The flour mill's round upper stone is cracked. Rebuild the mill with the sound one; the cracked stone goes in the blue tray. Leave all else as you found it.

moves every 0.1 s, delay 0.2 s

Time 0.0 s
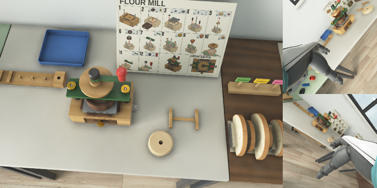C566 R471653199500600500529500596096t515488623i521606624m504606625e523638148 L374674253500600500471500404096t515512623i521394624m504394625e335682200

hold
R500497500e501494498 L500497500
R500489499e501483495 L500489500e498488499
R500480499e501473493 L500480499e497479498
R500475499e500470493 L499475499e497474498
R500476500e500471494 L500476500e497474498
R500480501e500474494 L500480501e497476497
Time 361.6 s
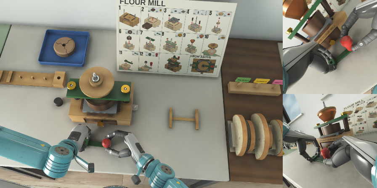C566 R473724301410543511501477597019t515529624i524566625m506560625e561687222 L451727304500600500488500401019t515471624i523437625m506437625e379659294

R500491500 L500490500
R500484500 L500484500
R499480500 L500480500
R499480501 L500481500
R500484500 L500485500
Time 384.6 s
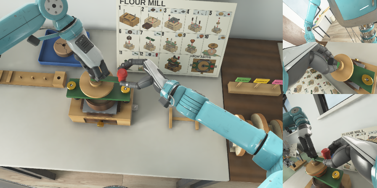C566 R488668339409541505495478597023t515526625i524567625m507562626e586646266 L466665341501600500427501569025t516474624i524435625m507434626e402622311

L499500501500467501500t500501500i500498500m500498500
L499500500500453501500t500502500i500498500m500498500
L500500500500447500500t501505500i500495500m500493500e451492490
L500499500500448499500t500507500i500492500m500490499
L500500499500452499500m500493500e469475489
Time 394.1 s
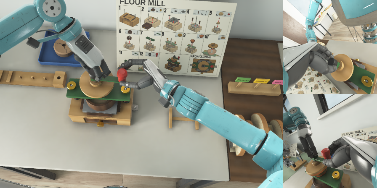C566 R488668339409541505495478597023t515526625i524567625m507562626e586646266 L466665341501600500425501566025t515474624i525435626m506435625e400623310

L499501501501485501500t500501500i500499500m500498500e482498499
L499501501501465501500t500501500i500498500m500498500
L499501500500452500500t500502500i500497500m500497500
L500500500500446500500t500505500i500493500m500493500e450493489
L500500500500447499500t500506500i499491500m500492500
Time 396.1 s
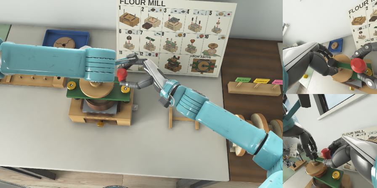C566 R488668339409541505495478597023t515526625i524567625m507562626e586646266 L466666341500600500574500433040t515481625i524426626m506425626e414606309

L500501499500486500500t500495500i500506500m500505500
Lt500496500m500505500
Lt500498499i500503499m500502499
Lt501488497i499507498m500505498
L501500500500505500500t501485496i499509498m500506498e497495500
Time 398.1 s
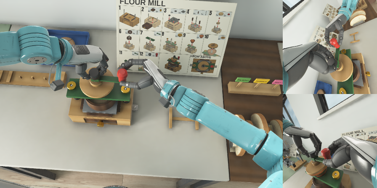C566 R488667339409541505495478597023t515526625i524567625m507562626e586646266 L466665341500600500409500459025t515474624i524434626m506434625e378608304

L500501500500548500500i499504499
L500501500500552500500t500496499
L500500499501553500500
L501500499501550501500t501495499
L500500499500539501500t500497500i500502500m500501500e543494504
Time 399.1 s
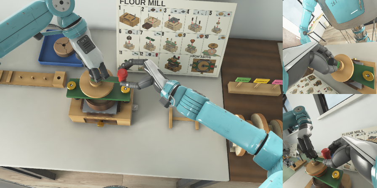C566 R488668339409541505495478597023t515526625i524567625m507562626e587646266 L466665341500600501423500563028t516476625i524433626m506433625e399622310

L500499500500446499500t500507500i500492500m500492500
L500499500500450498500e463479489
L501500499500454499500
L500500499500456499500t500501500
L501499500500458499500
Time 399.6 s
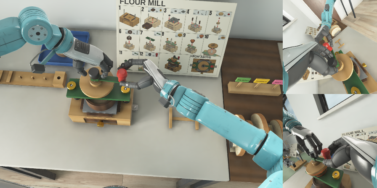C566 R488667339409541505495478597023t515526625i524567625m507562626e587646266 L466666341499600500402499480043t515483625i524424626m506425625e379614305

L500499500500459499500e503474497
L500500499500457499500
L500500500500455499500
L501500500500451500500e529490507
L501499501500447500500
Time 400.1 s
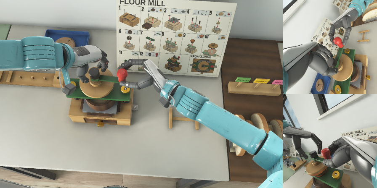C566 R488667339409541505495478597023t515526625i524567625m507562626e587646266 L466666340500600500444500417044t515483625i524424626m506424625e381604305

L501499500501444500500e547493508
L501500500501442500500
L501500500500442500500e555501504
L500500499499442500500
L500501499499445501500t500494500i500508500m500505500e548506498
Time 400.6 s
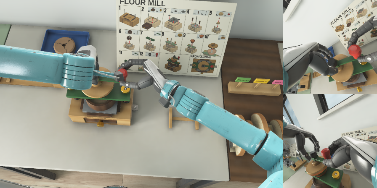C566 R488667339409541505495478597023t515526625i524567625m507562626e586646266 L466665341501600501539500408044t515483625i524424626m506424625e404602309

L500501499499451501500
L501500499500465500500t500494500i500508500m500505500
L500501499500483500500t500494500i500505499m500505500
L500500499m500505500
L500500499t500488497i499508498m500505498
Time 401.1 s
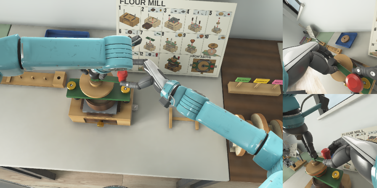C566 R488668339409541505495478597023t515526625i524567625m507562626e586646266 L466665341500600501590500456030t516476625i524432626m506430625e421605308

L500500500500500500500t502477492i498514496m500510496
L500500500500503500500t502476492i498515496
L500499500500517500500t501481494i498513497m500508497e491486499
L500499500500534500500
L499500500500547500500t501483495
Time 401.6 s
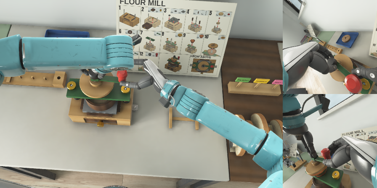C566 R488668339409541505495478597023t515526625i524567625m507562626e586646266 L466665341500600501586500448024t516473624i524434626m506433625e420603308

L499500500500553500500t501485496i499511497m500506498
L500500500500556500500t501486496i499510497
L500500500500557500500t501488497i499509498m500504499
L500500499499557500500t500490498i498508498m500503499e448502494
L500500499499556500500
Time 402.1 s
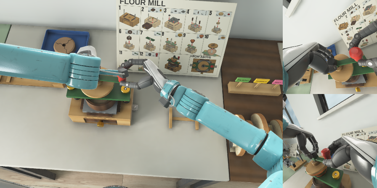C566 R488667339409541505495478597023t515526625i524567625m507562626e586646266 L466666341500600501509501400025t516474624i525435626m506433625e397600308

L500500500500552500500t501491498i499507498m500503499
L500500500500548500500t501492498m500502499e471507493
L500500501499544500500i499506498
L500500501500541499500m500502500
L500500501500540499500t501490497i499507498m500503499
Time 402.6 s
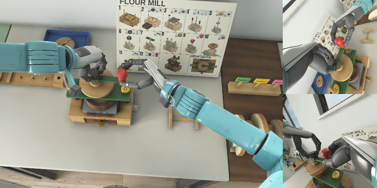C566 R488667339409541505495478597023t515526625i524567625m507562626e587646266 L466666340499600500427499432025t515474624i524435626m506433625e380603304

L500500501500541500500t501486497i499509498m500505499e500531505
L500500501500544500500t501484496i499510497m500506498e509543508
L500500500500547500500t502482495i498511497m500507498e519541509
L500500500500551500500t502483495m500506498
L500500500501554501500t501485496i498509497m500505498
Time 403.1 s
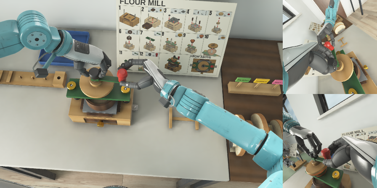C566 R488667339409541505495478597023t515526625i524567625m507562626e587646266 L466665341500600500400500502025t516474624i524435626m507434625e382619306

L501500500501551501500t501487497i499509498m499504499
L501500499500542501500t500491498i499506499m500503499
L500500499500527501500t500497500i500502500m500501500
L499500500501509501500t500501500i500499500m501500500
L499500500501485501500t500501500i500499500m500499500e482497499
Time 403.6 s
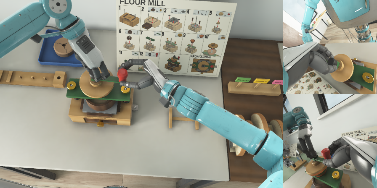C566 R488668339409541505495478597023t515526625i524567625m507562626e587646266 L466665340501600500430501571026t516475624i524435626m506434625e403623311

L499501501501465501500t500501500i500498500m500498500
L499501500500452501500t500502500i500497500m500497500
L499501500500446500500t500505500i500491500m500494500e449493489
L500499500500448499500t500507500i499490499m500493500e458482489
L501499499500452498500t500505500i499493499m500494500
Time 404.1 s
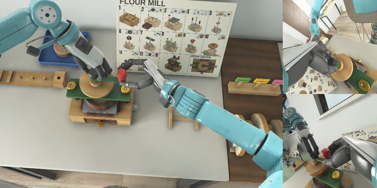C566 R488667339409541505495478597023t515526625i524567625m507562626e586646266 L466666341499600501402499519033t516478625i524430626m507430625e386621308

L501499499500454499500
L500500500500456499500
L500500500500457499500e498488498
L500500499500455499500
L501500500500452500500
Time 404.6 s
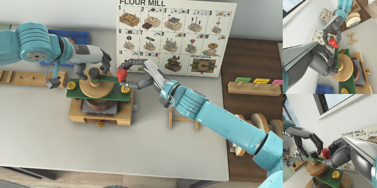C566 R488667339409541505495478597023t515526625i524567625m507562626e587646266 L466666341499600500419500441044t516483625i524423625m507424625e377611304

L501500501500448500500
L501499501501445500500
L500499500501443500500e546494509
L500500500500442500500t499500500
L500500500500442500500e554500505
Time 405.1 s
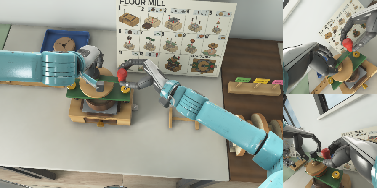C566 R488667339409541505495478597023t515526625i524567625m507562626e586645266 L466666341501600500500500400044t516483625i524423625m507424625e393609309

L501502499499442501500t500498500m500501500e556490500
L500501499499446501500t500494500i500505500m500506500e553479493
L500497499500451501500i500511500m500510500
L500499498500466501500t500495500m500505500
L500500499500484500500t500495500i500504500m500505500
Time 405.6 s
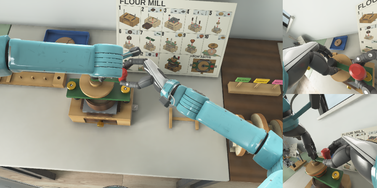C566 R488667339409541505495478597023t515526625i524567625m507562626e587646266 L466665341500600501583500445035t515479625i524428625m507429625e418604308

L500500501t500495500i500499500
Lt500499500i500501500m500501500
Lt501483495i499510498m499508497
Lt502474491i498514496m499513495
L500500500500504500500t502480494i499510497m499510496
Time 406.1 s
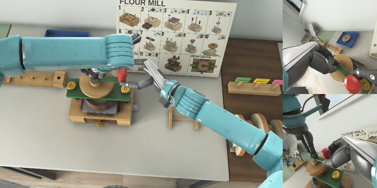C566 R488667339409541505495478597023t515526625i524567625m507562626e586646266 L466665341500600501590500457026t515474625i524433625m507433625e421606308

L500500500500519500500t502480494i499512497m500511496e490485499
L500500500500535500500t502482495m500510497
L499500500500548501500t501484495i499510498m500509497
L499500500500554500500t500485496i498509498
L500500500500556500500t500486496m500507498
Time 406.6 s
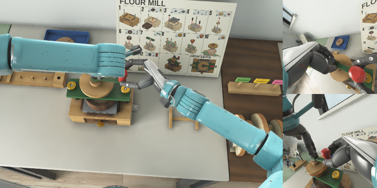C566 R488667339409541505495478597023t515526625i524567625m507562626e587646266 L466666341500600501563501422024t516473624i525434625m506435625e412600308

L500500500499556500500t500487497i498508498m500506498
L500500499499556500500t500489497i499507498m500505498e450502494
L500501499500556500500t499491498i499506499m500504499
L500501500500552500500t499492498i499505499
L500501500499548500500t499492498m500503499
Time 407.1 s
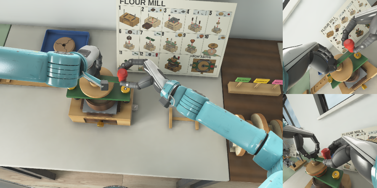C566 R488667339409541505495478597023t515526625i524567625m507562626e587646266 L466666340500600501467500406025t516474624i524434625m506435625e387601306

L500501500499544500500t499493499e481507495
L500501501500541499500t499494499i500504499
L500500501500540500500t500493499
L500500501500541500500e500533505
L500501501500544500500e509545508
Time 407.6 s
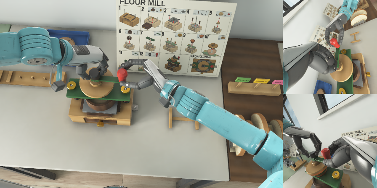C566 R488667339409541505495478597023t515526625i524567625m507562626e587646266 L466665340500600500410500457025t515475625i524434626m506435625e378607304

L499501500500547500500t499494498m500502499
L500501500501551500500i499503499
L501501500501554500500t499495499
L501501499500551501500t500492499i499505499m500504499
L500500499500541501500t500494499i500503499m500503499
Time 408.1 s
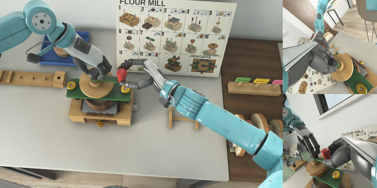C566 R488667339409541505495478597023t515526625i524567625m507562626e587646266 L466666341501600500409500541026t515475624i524434625m506434625e391622309

L500500500501525501500t500498500i500501500m500501500
L500500500501506501500t500501500i500499500m500499500
L499501500501483501500t500501500i500498500m500498500
L499501501501464501500t500502500i500497500m500497500e458500495
L499500501500451500500t500502499i500497500m500497500
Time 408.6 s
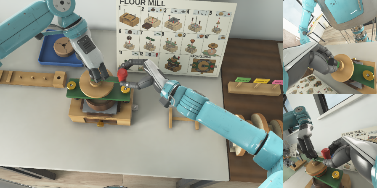C566 R488668339409541505495478597023t515526625i524567625m507562626e587646266 L466666341500600500424500565028t515476625i524433625m506433625e400623310

L499499500500446499500t500507500i500492500m500492500e451491490
L500500499500448499500t500505500m500492500e458481488
L501499500500452499500t500504500
L501499500500455499500i500498500
L500500499501457499500
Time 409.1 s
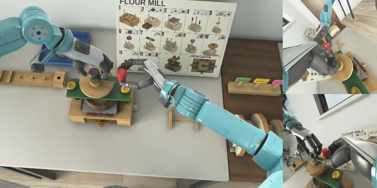C566 R488667339409541505495478597023t515526625i524567625m507562626e586646266 L466666341499600500402499482043t515482624i524425625m506424625e379616305

L500500499500457499500e500490499
L500499500500454499500
L501499500500451499500
L501499501501448500500
L501500501500445500500
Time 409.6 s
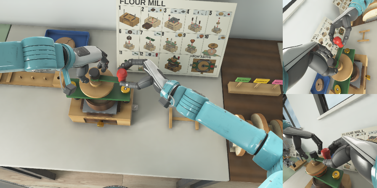C566 R488667339409541505495478597023t515526625i524567625m507562626e586646266 L466666340500600500445500416044t515482624i524424625m506424625e381610306

L501500500500443500500e547494509
L500500500500442500500
L500500500501442501500e555500504
L500501499500442501500t500499500i500501500m500501500e555489499
L500500499499446501500t500495500i500505500m500507500e551478492
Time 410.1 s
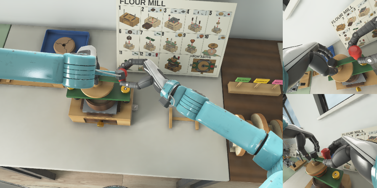C566 R488668339409541505495478597023t515526625i524567625m507562626e586645266 L466666341501600501542500409044t515482624i524424625m506424625e404609310

L500498500500452500500m500510500
L500499499500468500500t500495500i500505500m500505500
L500500499500486501500t500496500i500505500m500505500
Lt500496500i500505500
L500500500500500500500i500504500
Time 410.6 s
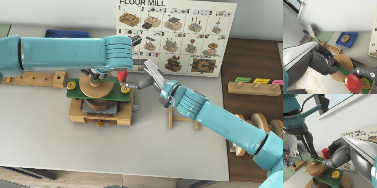C566 R488668339409541505495478597023t515526625i524567625m507562626e587646266 L466666341500600501590500456031t515477624i524430625m506432625e421606308

Lt500499500i500501500
Lt501487497i499506498m500507497
L501500500500505500500t502477493i498511497m500511496
L501500500500521500500t502477492m500511495e487485499
L500500500500537500500t502478493i498512497m500512496
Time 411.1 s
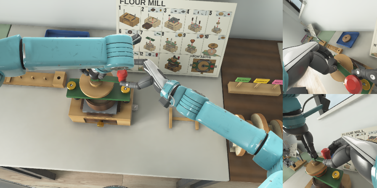C566 R488668339409541505495478597023t515526625i524567625m507562626e587646266 L466666341500600501589500454024t516473624i524434625m506434625e421606308

L499500500500548500500t501480494
L499500500500554500500t501479494
L500500500500556500500t501479494i499511497m499511496
L500500499499557500500t500482495i499509497m499509496
L500501499499557500500t500487496i499507498m500507497e449504494
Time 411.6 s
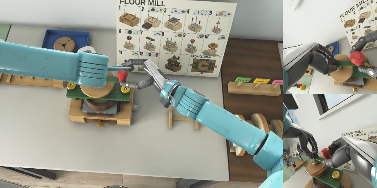C566 R488667339409541505495478597023t515526625i524567625m507562626e587646266 L466666341500600501525501403024t516473624i524434625m506435625e402600308

L499501500500555500500t500490497i499505498m500505498
L499500500500551500500t500492498i499505499m500504499
L500501500500547500500t500489498i499506499m500505499e474505493
L500501500499544500500t500483496i499509498m500509497
L500500500500541500500t501481494i499510497m500510496
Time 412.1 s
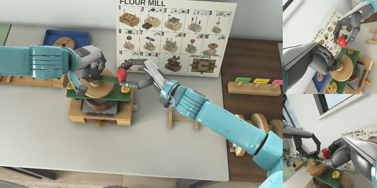C566 R488667339409541505495478597023t515526625i524567625m507562626e587646266 L466666340499600501435500424025t515474624i524434625m506434625e381603304

L500500501500540500500t501484496i499509498m500509497
L500501501500541500500t500487496i499507498m500507497e501536506
L501500500500544500500t500489497i499506498m500506498e511547509
L500501500500547500500t500491498i499505499m500505499
L500501500500552500500t500490498
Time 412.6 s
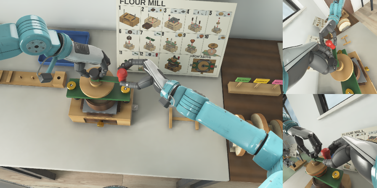C566 R488667339409541505495478597023t515526625i524567625m507562626e587646266 L466666341500600500401500488024t515474624i524434625m506435625e380616306

L500501500500554501500t500488497i499506499m500506498
L500501500500550501500t500489497
L500501499500540500500t500493499i499503499m500504499
L500500499501524500500t500499500i500501500m500501500
L500501500501504501500t500501500i500499500m500499500
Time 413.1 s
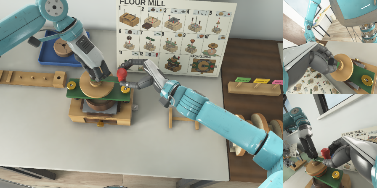C566 R488667339409541505495478597023t516526625i524567625m507562626e587646266 L466666341501600500426501568025t515474624i524434626m506435626e401623310

L499501501501480501500t500501500i500498500m500498500
L499501501500462501500t500501500i500497500m500497500e458498496
L499500500500450500500t500502500i500497500m500497500
L499499500500446500500t500507500i500492500m500491500
L500499499500448499500t500507500i500492500e461482489
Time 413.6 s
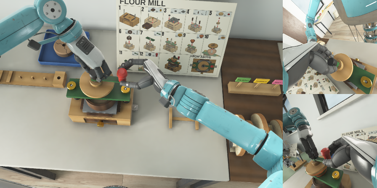C566 R488667339409541505495478597023t516526625i524567625m507562626e587646266 L466666341499600501406499535030t515476624i524431626m506431626e390622309

L501499500501452498500t500505500i500494500
L501499500501455498500
L500499499500457499500
L500500499500457499500e500489499
L500500500500454499500
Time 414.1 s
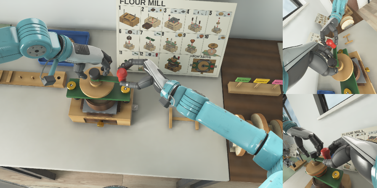C566 R488667339409541505495478597023t516526625i524567625m507562626e586646266 L466666341499600501413500452044t515483624i524424626m506423626e377612304

L501500500500451499500
L501499501500447499500
L501499501500444500500
L501499501500443500500e548495509
L501500500500443500500
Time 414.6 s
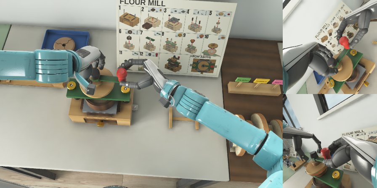C566 R488667339409541505495478597023t516526625i524567625m507562626e587646266 L466666341500600500484500401045t515483624i524423626m506423626e389610308

L500500499500442501500e553497503
Re502502500 L500502498500442501500t500498500i500503500m500503499e555488498
Re501501501 L500500500500447501500t500494500i500506500m500506499e551479493
L500499500500454501500
L500499499500470500500t500495500i500506500m500505500
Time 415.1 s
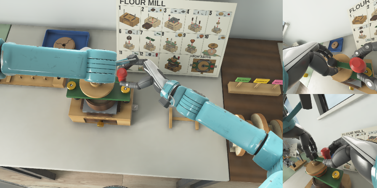C566 R488668339409541505495478597023t516526625i524567625m507562626e586646266 L466666341500600501575500434040t515481624i524426626m506426625e415605309

L500501499500487500500t500496500i500506500m500504500
L500500500t500496500m500504500
Lt500496500m501504500
Lt501487497i499507498m500505498
L500500500500507500500t503473491i498515495m500511495e498495500
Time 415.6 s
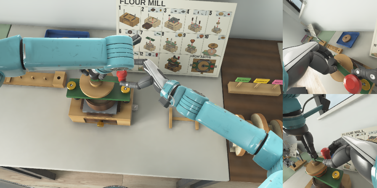C566 R488667339409541505495478597023t515526625i524567625m507562626e586645266 L466666341500600501590500457028t515475625i524433626m506433625e421606308

L500500501500522500500t503469488i497517494m499513494e487484499
L500500501500538500500t502475491i497514495m499510496
L499500500499549500500t502477493i497515496m500510497
L499499500499555500500t502480493i498514496m500509497
L500500500500556500500t501482495i499513497m500508498
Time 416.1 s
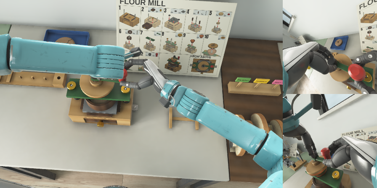C566 R488667339409541505495478597023t516526625i524567625m507562626e587646266 L466666341500600501560500420024t516472624i523433625m506434624e411600308

L500500499500557500500t500485496i499511497m500506498
L500500499500557500500t500490497i499509498m500504499e450505494
L500500500500555500500t499492498i499507498m500503499
L500500500500551500500t499494499i499506499m500502500
L500500499499547500500t500491498i499507498m500503499e474505493
